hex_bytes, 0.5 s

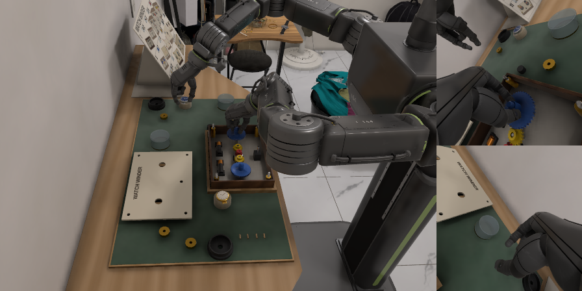R -87 588 861, 0 100 0, -92 0 -39, 14, tips 13 21 105, 12 58 106, 5 36 62, -8 34 55, -18 33 50. L 75 642 793, 0 100 0, 90 0 -45, 3, tips 12 -29 105, 13 -52 105, 5 -38 54, -8 -35 48, -18 -34 44. Base. Camera 1539, 2 67 75, 100 -3 0

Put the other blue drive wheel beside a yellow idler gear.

800800800800800800D458008008008008008008008008008008008008008008007F27FC8077FA7EE807FE2800800800800800800800800800800800800800800800800800800
